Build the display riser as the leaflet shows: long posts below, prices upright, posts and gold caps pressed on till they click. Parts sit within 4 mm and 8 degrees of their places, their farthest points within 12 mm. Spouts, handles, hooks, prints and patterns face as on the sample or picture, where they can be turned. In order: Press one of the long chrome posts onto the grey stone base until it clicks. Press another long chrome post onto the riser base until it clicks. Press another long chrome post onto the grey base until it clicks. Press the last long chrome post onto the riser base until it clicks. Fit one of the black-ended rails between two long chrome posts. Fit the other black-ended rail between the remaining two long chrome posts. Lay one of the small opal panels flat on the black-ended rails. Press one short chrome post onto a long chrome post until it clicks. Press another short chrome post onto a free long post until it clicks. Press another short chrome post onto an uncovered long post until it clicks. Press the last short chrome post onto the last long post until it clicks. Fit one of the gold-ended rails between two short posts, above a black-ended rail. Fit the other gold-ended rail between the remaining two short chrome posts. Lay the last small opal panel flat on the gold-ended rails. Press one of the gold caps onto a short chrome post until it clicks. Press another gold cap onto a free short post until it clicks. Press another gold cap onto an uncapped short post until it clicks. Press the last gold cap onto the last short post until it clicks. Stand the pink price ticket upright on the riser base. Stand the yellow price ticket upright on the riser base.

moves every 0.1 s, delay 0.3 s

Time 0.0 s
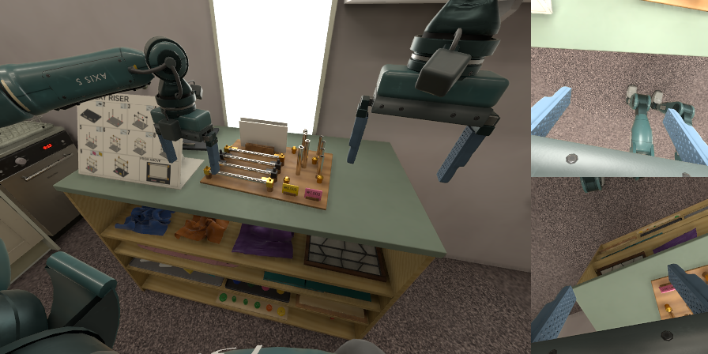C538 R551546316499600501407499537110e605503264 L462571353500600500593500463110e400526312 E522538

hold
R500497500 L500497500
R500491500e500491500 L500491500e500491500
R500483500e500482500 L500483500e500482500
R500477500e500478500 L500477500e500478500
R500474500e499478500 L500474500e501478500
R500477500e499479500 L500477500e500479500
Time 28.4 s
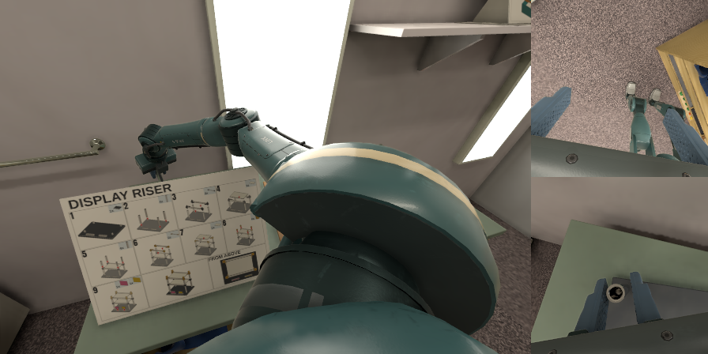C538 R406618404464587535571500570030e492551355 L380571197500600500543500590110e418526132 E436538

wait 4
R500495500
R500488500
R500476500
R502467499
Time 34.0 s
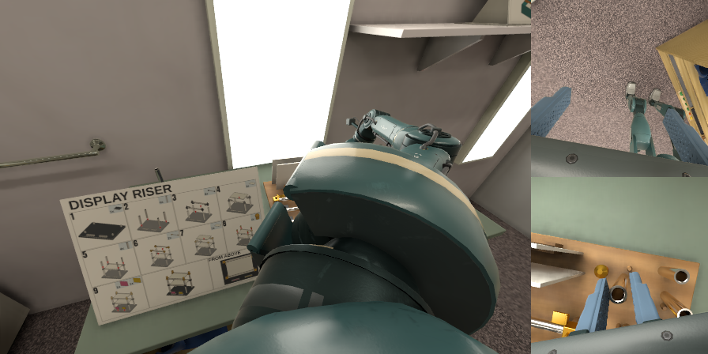C538 R581620427480594528582500557017e580555338 L380571197500600500543500590110e418527132 E436538

hold
R500495500
R500489500
R500480500
R500470500e505491496
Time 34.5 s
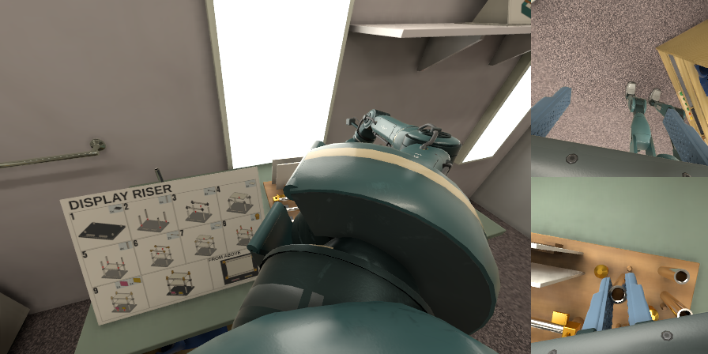C538 R580619427480594528582500557016e580554338 L380571197500600500543500590110e418527132 E436538

R500459500e505488497
R500452500
R499448500
R496449499
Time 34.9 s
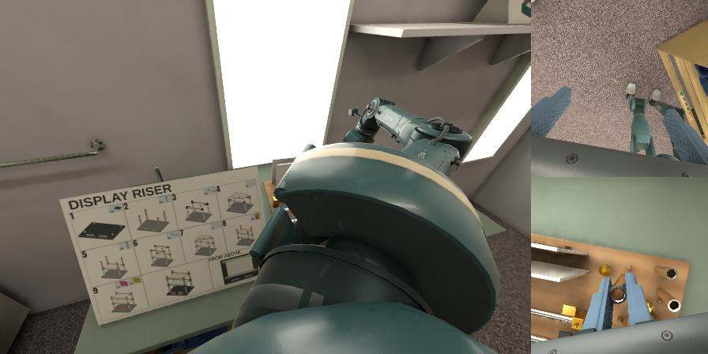C538 R581607427480594528582500557016e582550336 L380571197500600500543500590110e418526132 E436538

R486458496
R475471492500499500500e506494493
R462488487500498500500e509501489
R450501482e510503488
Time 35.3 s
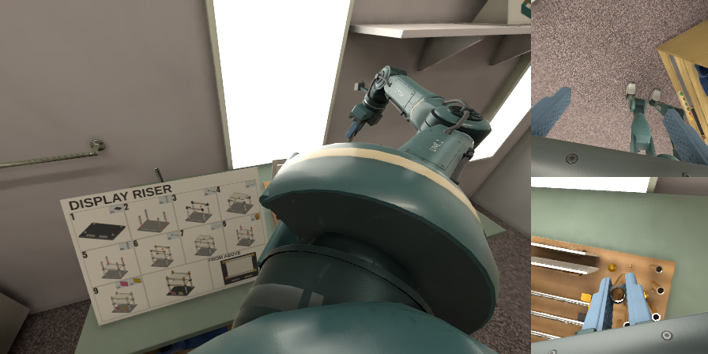C538 R578586426481594528582500557016e584542335 L380572197500600500543500590110e418527132 E436538

R443508480500498501500
R441510479
R441511478499498501500
R441511478e497501505
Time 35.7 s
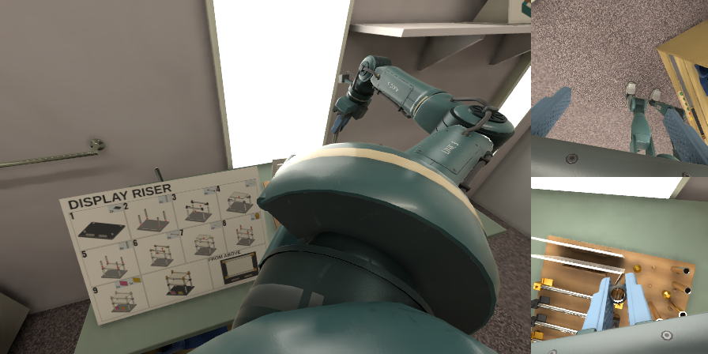C538 R558583418480594528581499559016e588542331 L380571197500600500543500590110e418526132 E436538

R441510479499498501500e493502510
R440510479500497501500e490501514
R441510479500497500500
R442510479
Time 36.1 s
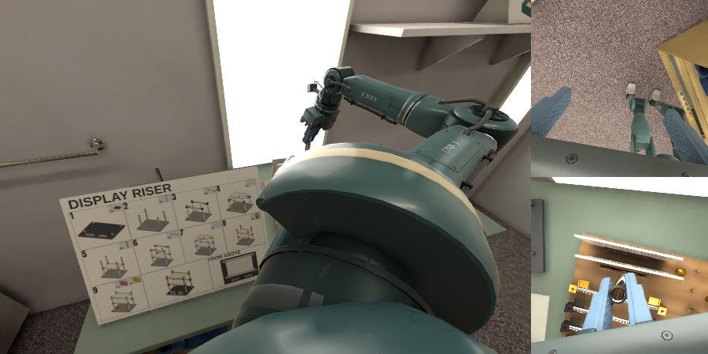C538 R529588408479594527579500561016e587542332 L380571197500600500543500590110e418526132 E436538

R442510479499498500500
R441510479
R441510479500498501500
R442510479500498501500
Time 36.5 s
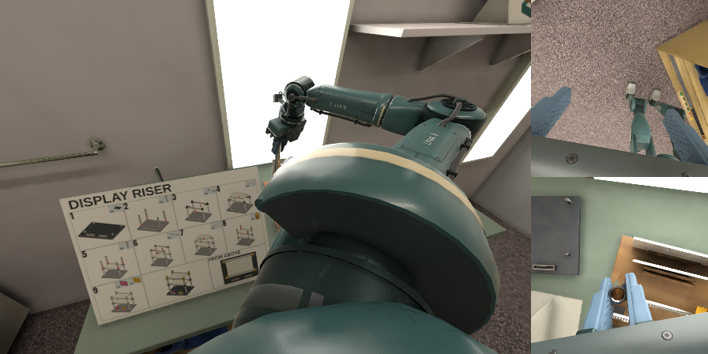C538 R507593399479594526577500563016e579541341 L380571197500600500543500590110e418526132 E436538

R442510479500498500500
R442509479500498500500
R442509479500498500500
R442510479500498500500
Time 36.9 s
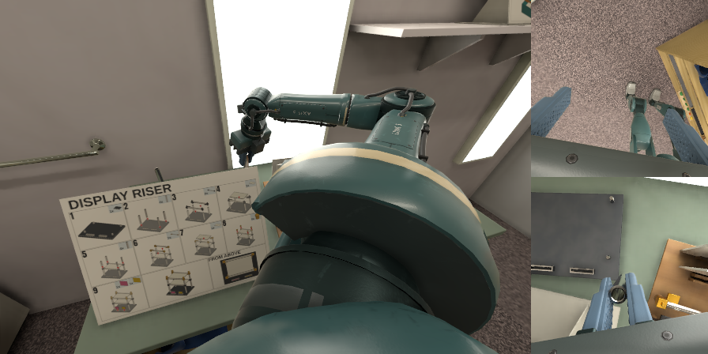C538 R481597390478594525576500565016e564541352 L380571197500600500543500590110e418526132 E436538

R442510479500498500500
R442510479500498501500e447503513
R442510479500498501500
R443508480500498500500
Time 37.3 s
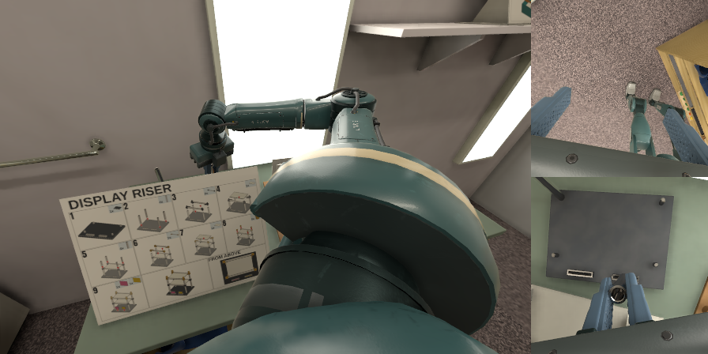C538 R452602379477594524574500568016e542544361 L380571197500600500543500590110e418526132 E436538

R451511481
R460512485500499501500
R474511491
R487508495500499500500
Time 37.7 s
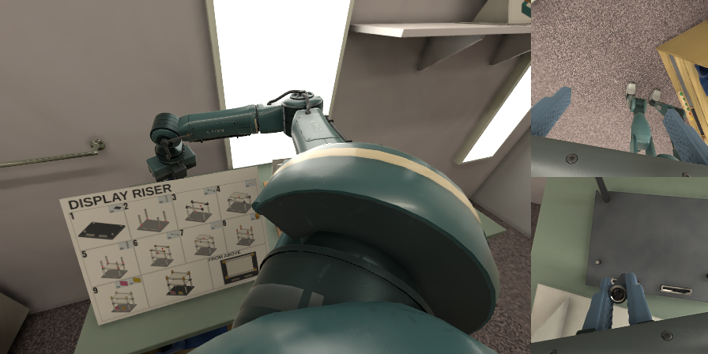C538 R431606371477594524572500569016e518546362 L380571197500600500543500590110e418526132 E436538

R496504498
hold
hold
R500500500
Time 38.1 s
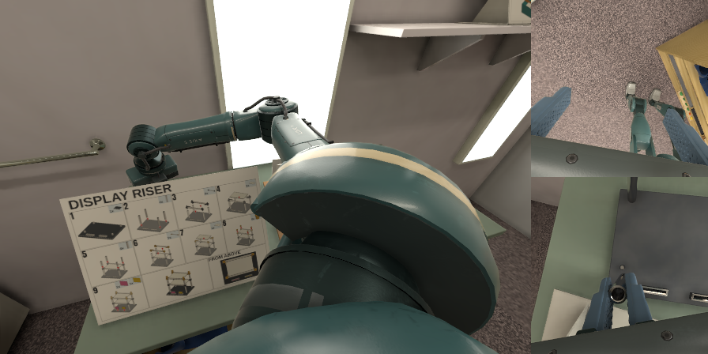C538 R423610369477594524571500570016e511548361 L380571197500600500543500590110e418526132 E436538

hold
R498501503
R494503507
R492506508
R494508507
R497511504
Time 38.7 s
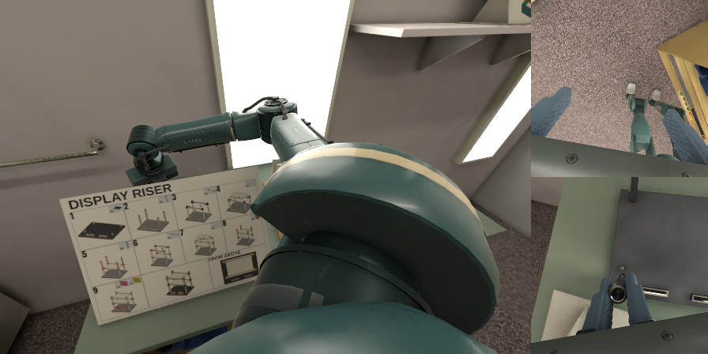C538 R423610370476594524571500570016e510548361 L380571197500600500543500590110e418526132 E436538

R499513501
R500513500
R500511500
R500507500
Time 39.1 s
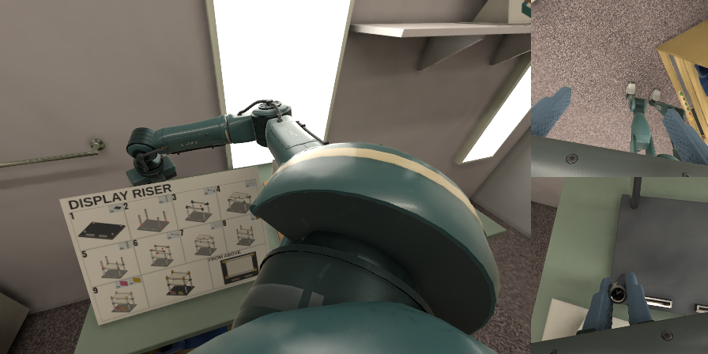C538 R420615372476594523571500570016e507550360 L380571197500600500543500590110e418526132 E436538

hold
hold
hold
R501506500
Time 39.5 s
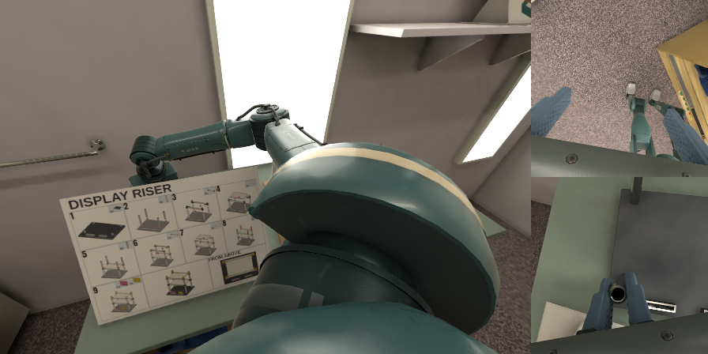C538 R420618372476594523571500570016e507551360 L380571197500600500543500590110e418526132 E436538

R501510500
R500514501500500500500
R500517501
R500517502
hold
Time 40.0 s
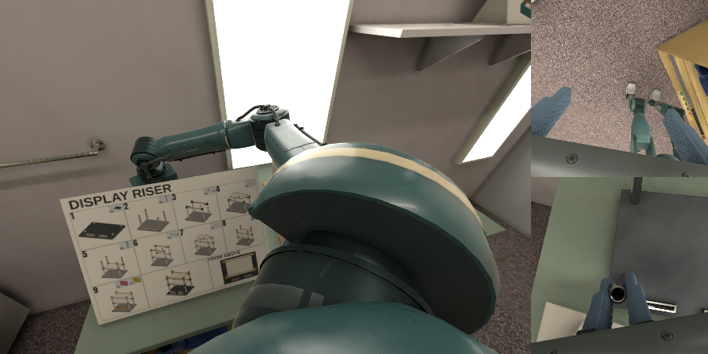C538 R420619372476594524571500570016e506552361 L380571197500600500543500590110e417527133 E436538

hold
R500509502
R500502502
R500500502
R500500502499500500514
hold
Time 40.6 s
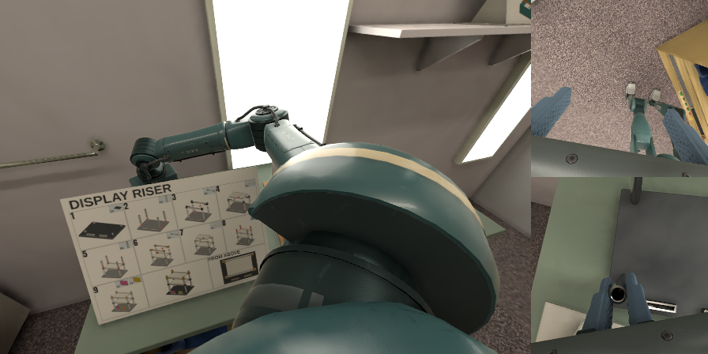C538 R420619372476594524571500570016e507552361 L380571197500600500543500590110e417527132 E436538

hold
hold
hold
hold
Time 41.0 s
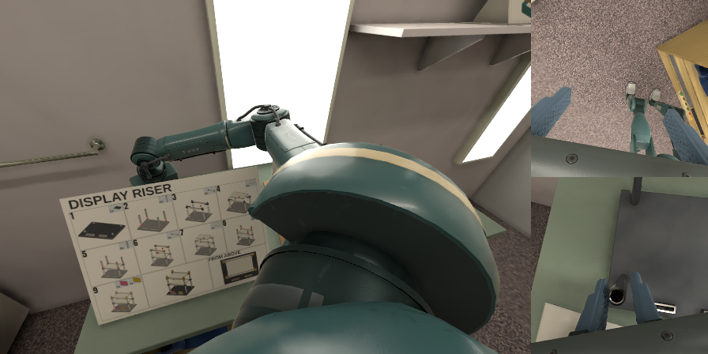C538 R420619372476594524571500570030e507552360 L380571197500600500543500590110e418526132 E436538

R500495500
R500488500
R500476500
R502467500
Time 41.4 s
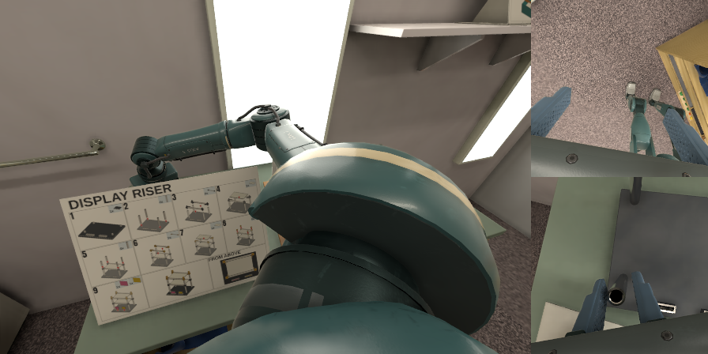C538 R420618372476594524571500570030e508551360 L380571197500600500543500590110e418526132 E436538

R509464501e510485503
R519468503500501500500e520485505
R534479507e534489505
R548491509500502500500
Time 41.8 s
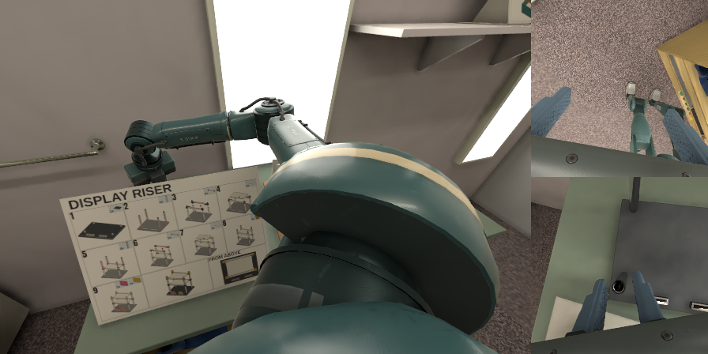C538 R422606372476594524571500570030e510547361 L380572197500600500543500590110e418527132 E436538

R556497511500502500500
R560502512
R560502512500502500500
R559502511
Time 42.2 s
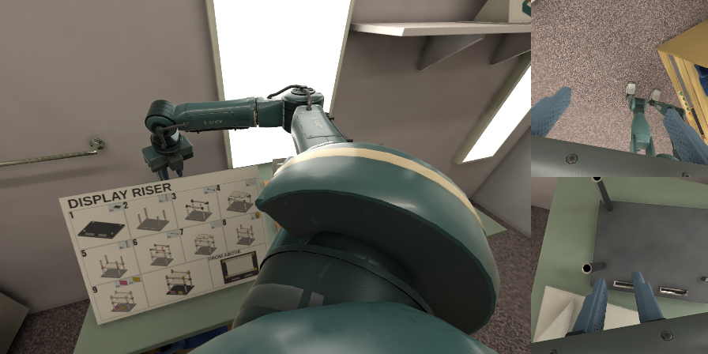C538 R441598376476594525573500568030e530543363 L380570197500600500543500590110e418526132 E436538

R560502511499502499500
R560502512499502499500
R560502512500502500500
R560502512
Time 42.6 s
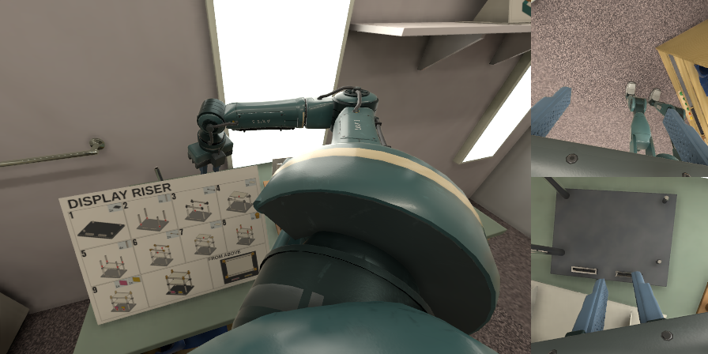C538 R468599381477594525575501566030e555542357 L380570197500600500543500590110e418526132 E436538

R560501512500502500500
R559501512e537496467
R560502512500502499500e532499467
R560502512e529499466
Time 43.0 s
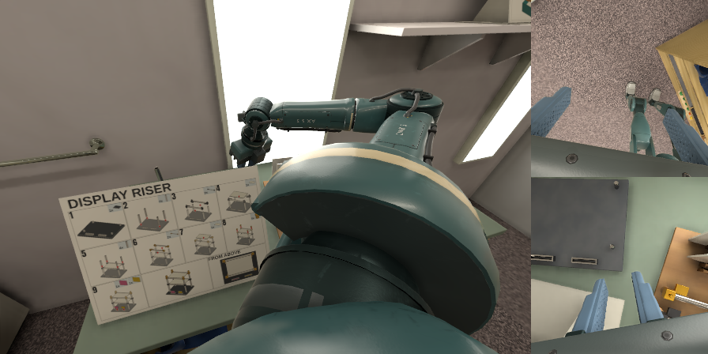C538 R494600387477594526576501564030e576540344 L380570197500600500543500590110e418526132 E436538

R560502512500502500500e525500467
R560502512500502500500e520500470
R560502512500502500500e517501471
R560502512501502499500e513503476
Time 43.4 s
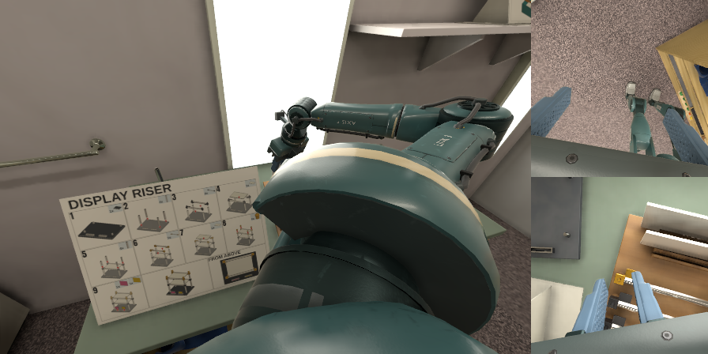C538 R521601392478594526578501563030e589540329 L380571197500600500543500590110e418526132 E436538

R560501512501502499500e511505478
R560501512500502500500
R561503512500502500500
R561502512500502499500
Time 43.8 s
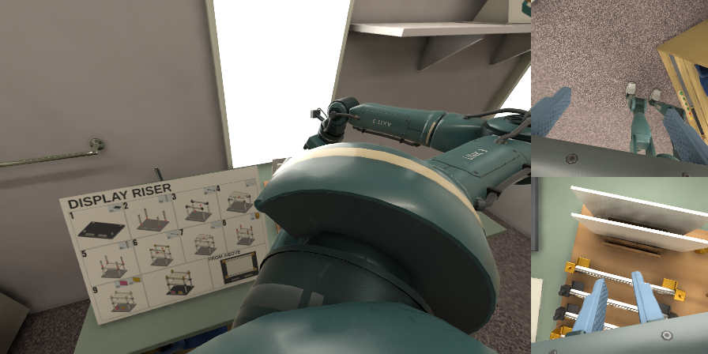C538 R547602398479594527580500560030e595541317 L380571197500600500543500590110e418526132 E436538

R560502512500502499500e501508497
R557503511e499512502
R547507509500501500500
R535511507
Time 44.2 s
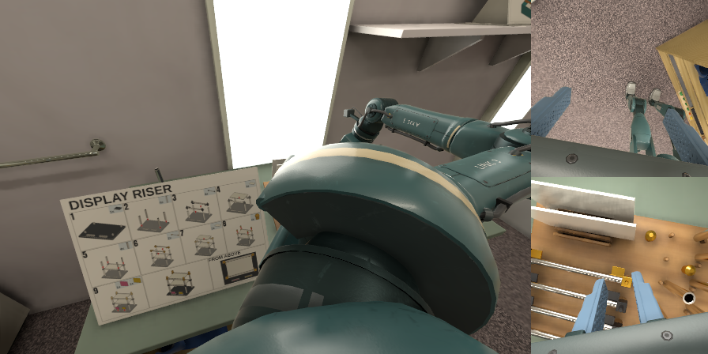C538 R574603403480594527582501558030e597543314 L380571197500600500543500590110e418526132 E436538

R520512504501501499500
R508509502
R502505501
hold
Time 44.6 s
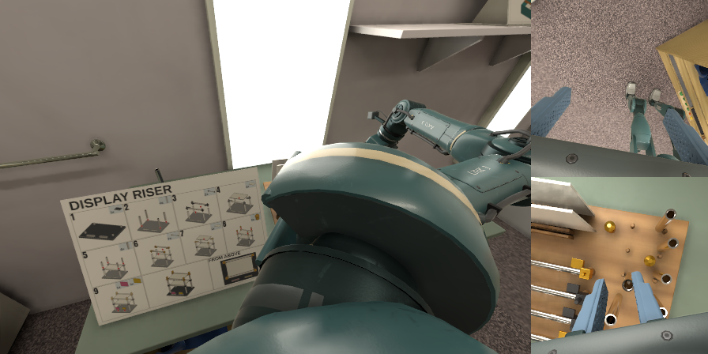C538 R589607406479594528582501557030e596548316 L380572197500600500543500590110e418527132 E436538

hold
R500500500
R500501500
R500506499
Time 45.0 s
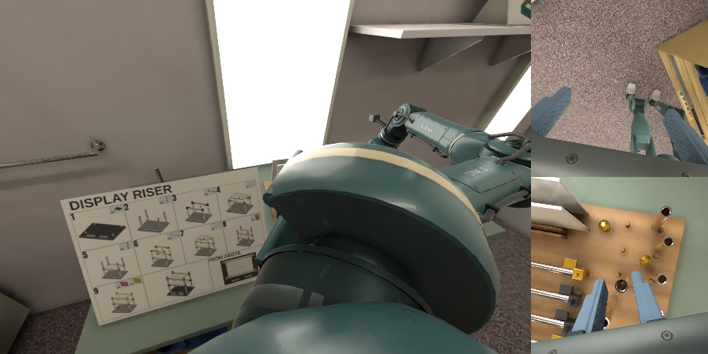C538 R590608406480594528582500557030e596548316 L380572197500600500543500590110e418527132 E436538

R500512499
R500520500
R500524500
R500520499
R501514499
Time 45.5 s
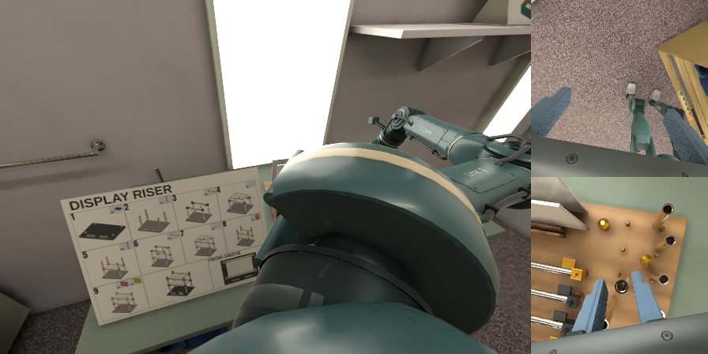C538 R590612406480594528582500557030e595550316 L380572197500600500543500590110e418527132 E436538

R500507500
hold
R500500500
R501500500499500500470
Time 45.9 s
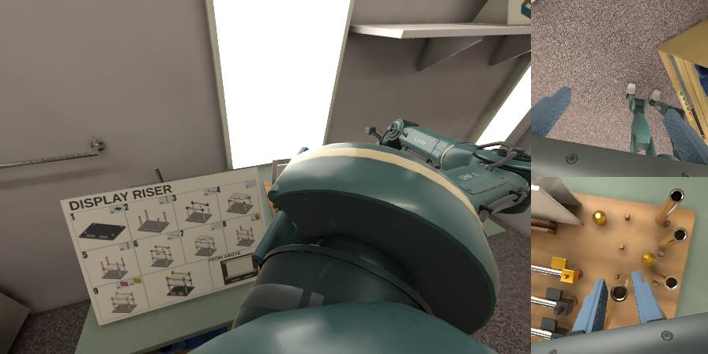C538 R590620406480594528582500557030e595553317 L380572197500600500543500590110e418527132 E436538

hold
R500500500500500500500
hold
hold
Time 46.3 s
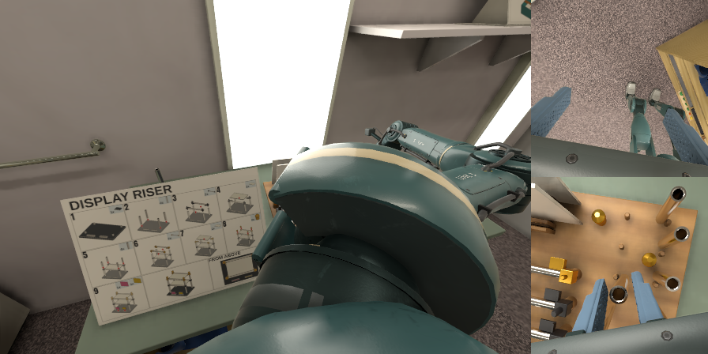C538 R590620406480594528582501557021e594553317 L380572197500600500543500590110e418527132 E436538

hold
R500495500
R500489500
R500478500e503493497
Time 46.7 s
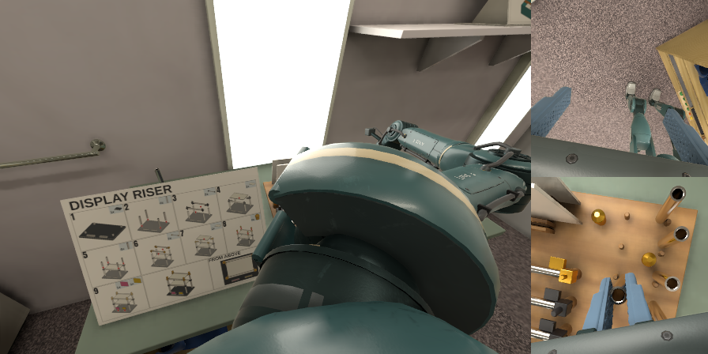C538 R590620406480594528582501557016e595553317 L380572197500600500543500590110e418527132 E436538

R500468500e503489496
R500457500e503482496
R499451501e502477497
R495451501e501480499
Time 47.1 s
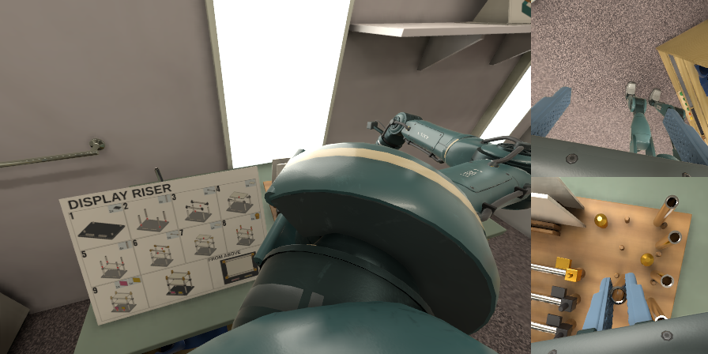C538 R590608406480594528582501557015e596549316 L380571197500600500543500590110e418527132 E436538

R487454502e499481502
R473468505e498486503
R457482507500501500500
R446492509
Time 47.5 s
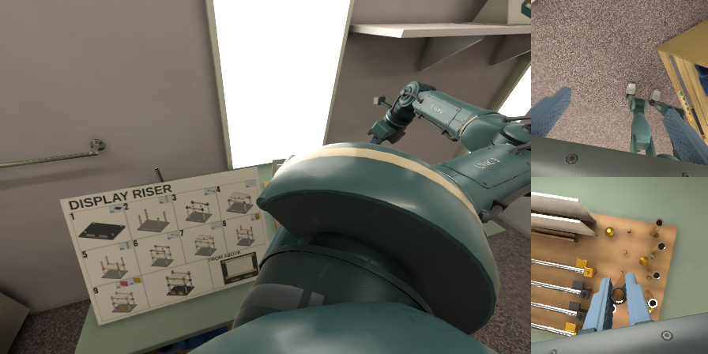C538 R588590406480594528583501557015e596540316 L380571197500600500543500590110e418527132 E436538

R439499509500501500500
R436501509500501501500e488497522
R436501509500501501500e486501524
R436501509500501500500
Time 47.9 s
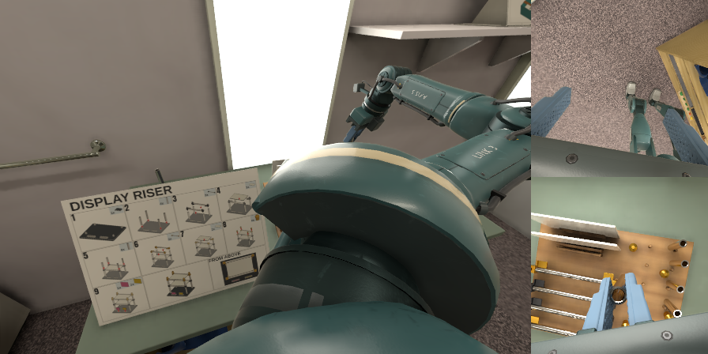C538 R565586410481594528583500555015e593536321 L380572197500600500543500590110e418527132 E436538

R436501509500501500500
R437501508
R437501508500501501500e472505532
R437501509500502500500e468510533
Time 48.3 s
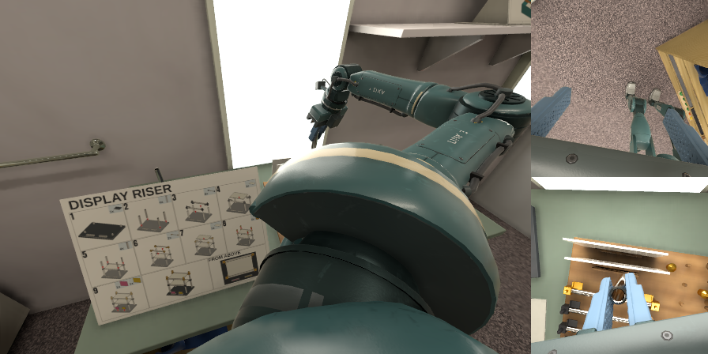C538 R537586414482594528584500554015e585534333 L380571197500600500543500590110e418526132 E436538

R437501510500502500500
R437501509
R436501508500501500500
R436500509
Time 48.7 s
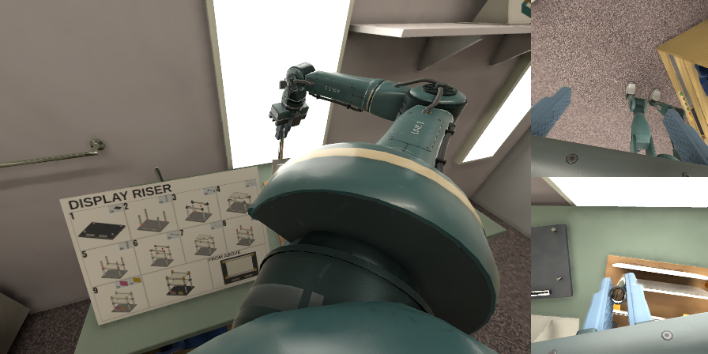C538 R509587417482594528585501552015e571538347 L380571197500600500543500590110e418527132 E436538

R437501509501501501500
R440504509501501501500
R445507508500501500500
R458519506500501500500
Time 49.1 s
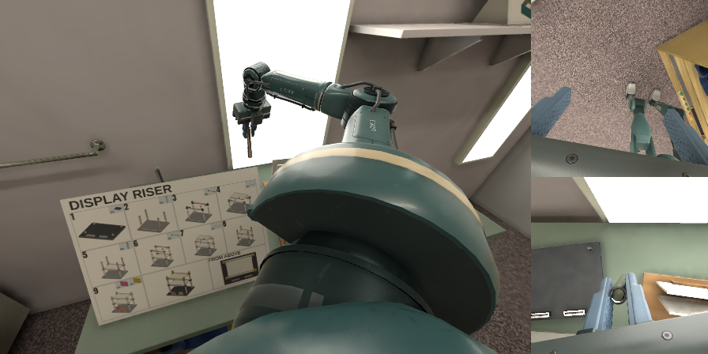C538 R478588421482594529586501550015e550542358 L380572197500600500543500590110e418527132 E436538

R472531504
R488540502
R498543500
R501533500
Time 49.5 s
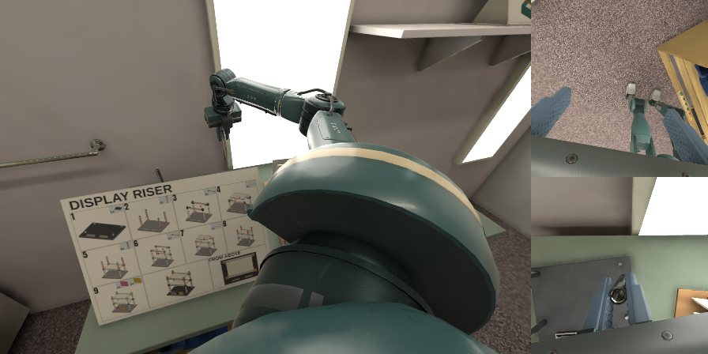C538 R462596423483594529587501549015e532547362 L380572197500600500543500590110e418527132 E436538

R500519500
R501508500
hold
R501500500
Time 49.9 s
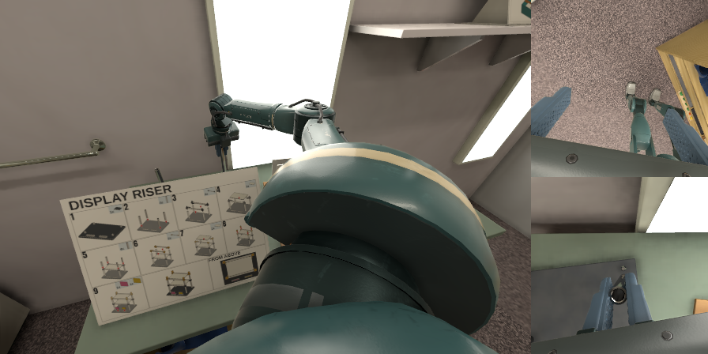C538 R461610423483594529587501549015e530551362 L380572197500600500543500590110e418527132 E436538

hold
hold
R497501505
R495503510
R495507509
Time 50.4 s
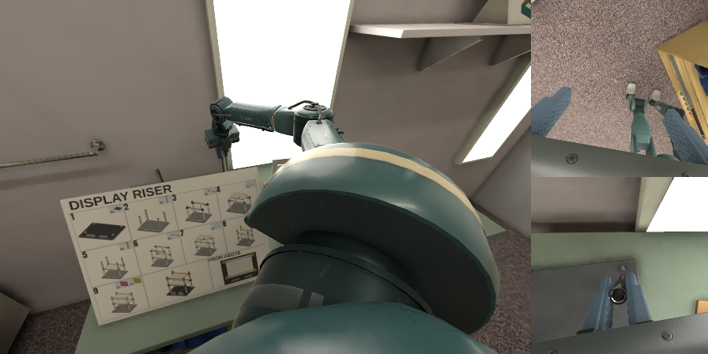C538 R461611424483594529587501549015e530551362 L380572197500600500543500590110e418527132 E436538

R498510506
R499512502
R500512501
R500511500
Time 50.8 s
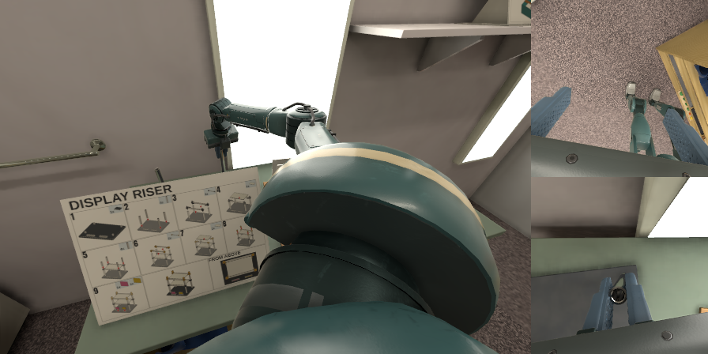C538 R460614427483594528587501550015e526553362 L380572197500600500543500590110e418527132 E436538

R500509500
R500505500
hold
hold
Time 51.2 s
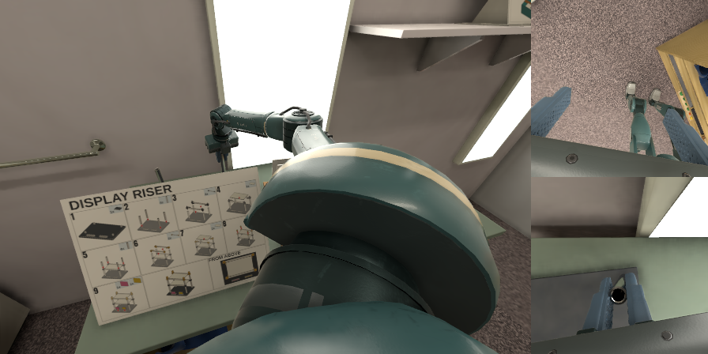C538 R459619427482594529587501549015e525555362 L380572197500600500543500590110e418527132 E436538

R500506500
R501510500
R500514500
R500516500500500499500
R500517500
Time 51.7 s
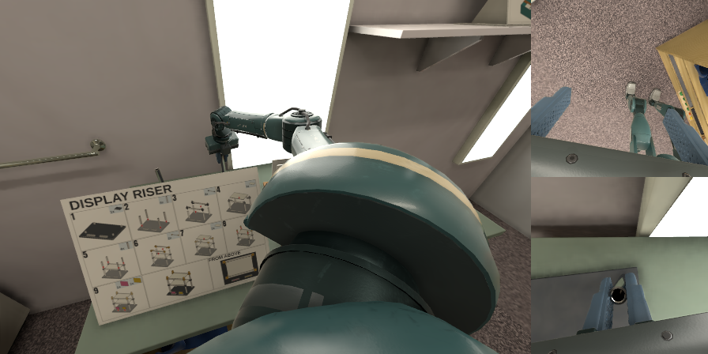C538 R459619428482594529587501549015e524555362 L380572197500600500543500590110e418527133 E436538

hold
hold
R501508501
R501501501
R501499501
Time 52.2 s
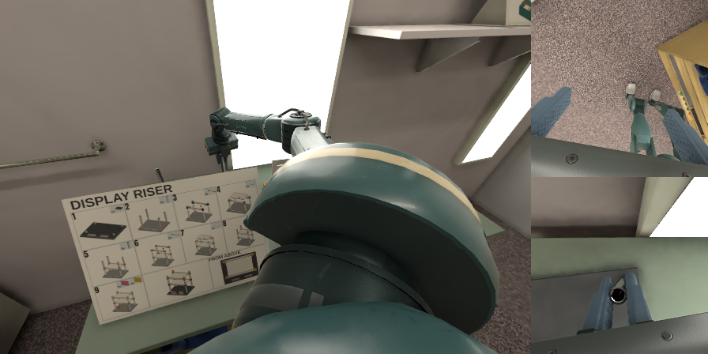C538 R459619428483594530587500549015e524556363 L380572197500600501543500590110e417527133 E436538

R502499500499500500514
hold
hold
hold
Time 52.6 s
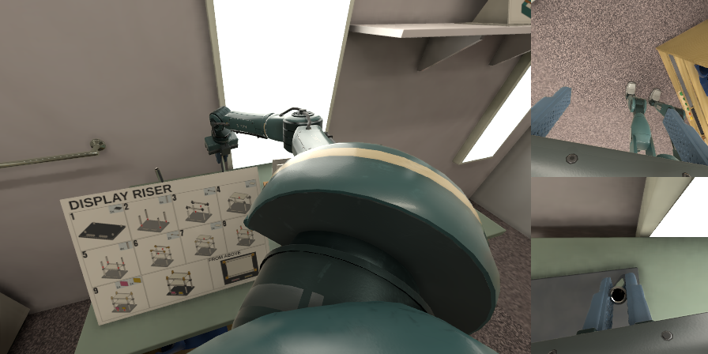C538 R459619427483594530587500549015e525555362 L380571197500600500543500590110e418527132 E436538

R499500500
hold
hold
hold
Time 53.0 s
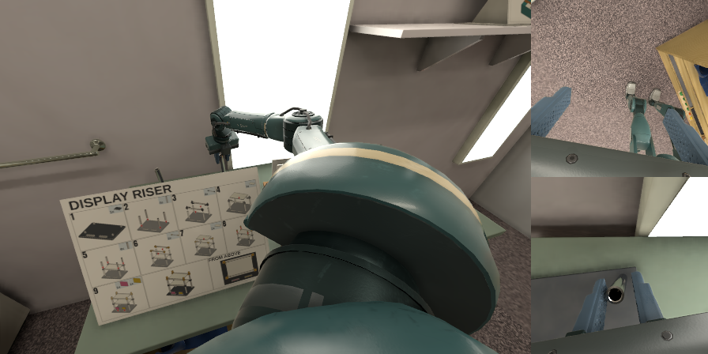C538 R460619427483594529587501549029e525555362 L380571197500600500543500590110e418527132 E436538

R500495500
R500488500
R500476500
R502467499
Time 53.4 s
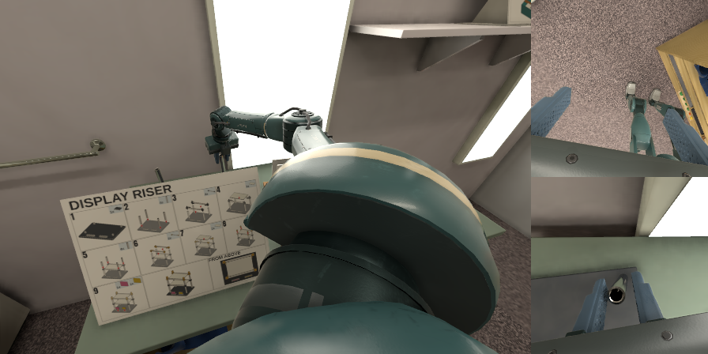C538 R459618427483594529587501549029e525555362 L380572197500600500543500590110e418527132 E436538

R509464497500498500500
R520468495500495500500
R535480491500491500500
R547491487500488500500
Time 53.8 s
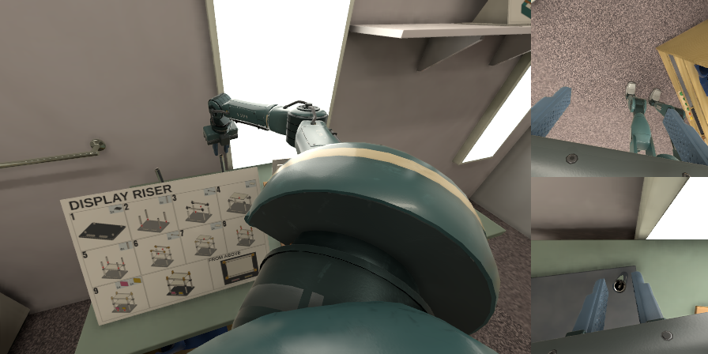C538 R461605427482594529586501550029e529550362 L380572197500600500543500590110e418527132 E436538

R555498485500486500500
R558501483499485500500
R559502483499485500500e551482478
R559502483500485500500
